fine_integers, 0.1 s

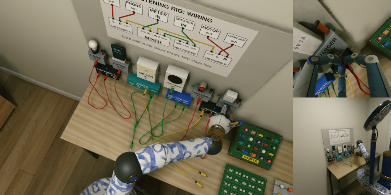R 662 -296 237, 80 -15 -58, -59 -21 -78, 8, tips 0 -10 132, 12 6 132, -11 6 132. Base. Camera 199 -93 1282, 35 13 -93, 38 -92 1
66213,-29594,23713,-18364,15981,-10865,813,0,-1029,13163,1208,577,13239,-1108,582,13244,0,0,0

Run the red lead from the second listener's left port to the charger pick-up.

66664,-29621,23788,-18358,15982,-10867,0,0,-1097,13251,-288,356,12140,297,367,12242,-4,-1,0
